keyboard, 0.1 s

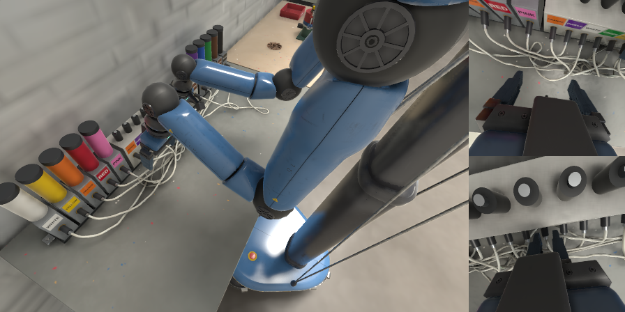R -185 580 628, -24 96 12, 44 0 90, 24. L -194 518 396, -25 96 12, 44 0 90, 94. Base. Camera 1507, 4 80 60, 100 -5 0

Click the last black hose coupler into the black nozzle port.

R> d17 r9 w10
